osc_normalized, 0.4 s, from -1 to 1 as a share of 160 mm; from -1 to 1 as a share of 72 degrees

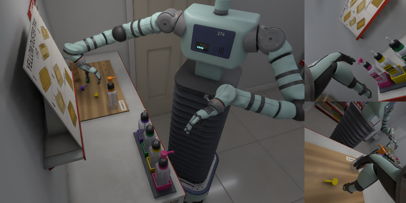R 265 -581 134, 1 2 -100, -16 99 2, 56, tips 13 5 104, 18 73 105, 4 73 105. L 441 69 226, 52 -18 -84, -77 32 -55, 81, tips 13 10 103, 18 -89 104, 4 -89 105. Base. Camera 1042 192 879, -68 -34 -65, -46 89 1

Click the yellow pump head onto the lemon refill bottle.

[-0.009, -0.013, -0.282, -0.005, 0.003, 0.015, -0.39, 0.000, 0.000, 0.000, 0.000, 0.000, 0.000, 0.000, 0.000, 0.000, 0.000, 0.002, 0.001, 0.000, 0.000, 0.000, -1.00, 0.000, 0.000, 0.000, 0.000, 0.000, 0.000, 0.000, 0.000, 0.000, 0.000, 0.000, 0.000]
